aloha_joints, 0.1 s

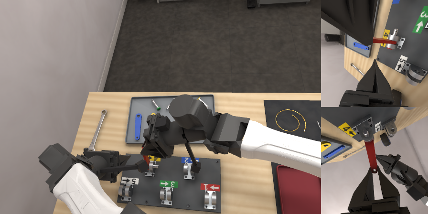R joints 65 61 38 13 66 7, 294 361 121, 0 94 -35, -96 10 27, 16. L joints -53 -10 131 43 59 36, 291 422 83, 56 -13 -82, -82 6 -57, 0. Camera 82 224 720, 49 14 -86, 0 -99 -16
[-0.925, -0.182, 2.287, 0.755, 1.021, 0.624, 0.00, 1.126, 1.072, 0.668, 0.223, 1.159, 0.125, 0.21]

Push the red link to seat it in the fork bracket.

[-0.915, 0.049, 2.037, 0.992, 0.984, 0.525, 0.00, 1.126, 1.072, 0.668, 0.223, 1.159, 0.125, 0.17]
